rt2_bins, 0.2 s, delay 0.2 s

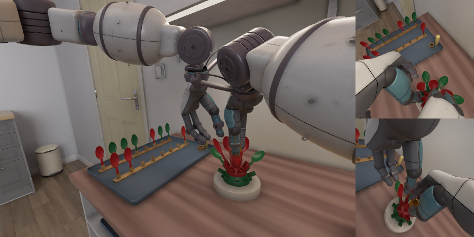R 784 54 131, 0 0 -100, 93 37 0, 17, tips 23 39 153, 33 76 154, 9 76 154. L 770 129 155, 17 -44 -88, -5 -90 44, 38, tips 22 -29 153, 34 -87 155, 9 -87 154. Base. Camera 348 -147 323, 70 68 -23, 68 -73 -7

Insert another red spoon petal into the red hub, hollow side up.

0 128 128 128 128 128 128 250 128 128 128 128 128 128 128 128 128 132 129 120 123 134 127 196 128 126 128 128 131 128 128 131 128 128 128 128
